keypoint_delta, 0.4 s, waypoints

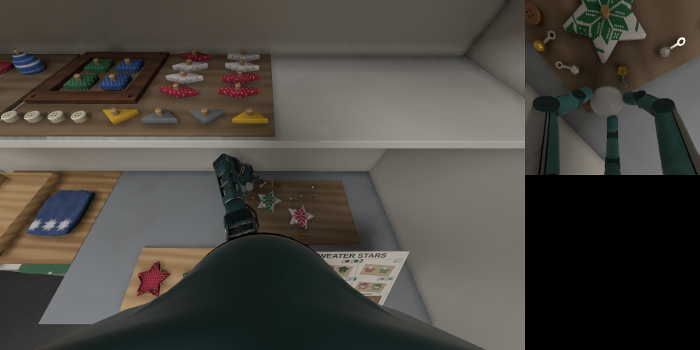R -82 772 456, 4 100 -1, -87 3 -49, 47, tips 0 -42 152, 23 13 152, -23 13 152. Base. Camera 832, 0 83 56, 100 0 0

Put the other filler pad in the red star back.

R407510460488502506509499491t500501500i499500500m501499500 B500500500
